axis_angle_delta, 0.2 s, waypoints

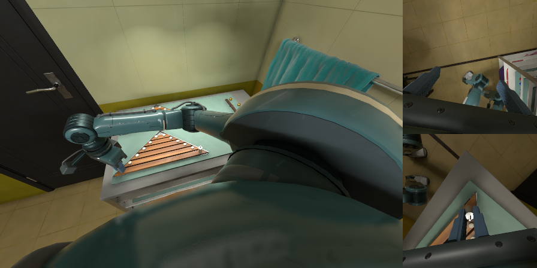R 463 -55 49, 0 0 -100, 95 32 0, 14. L 302 435 238, 1 0 -100, 52 -85 0, 110. Base. Head -51 48. Camera 79 -61 503, 42 -52 -75, -78 -63 0

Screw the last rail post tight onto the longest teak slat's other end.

right position: 0.0 0.0 0.1; rotation: 0.00 0.00 -1.00 0.3; gripper: 0.8
left position: 0.0 0.0 0.0
base: 0.0 0.0 0.0
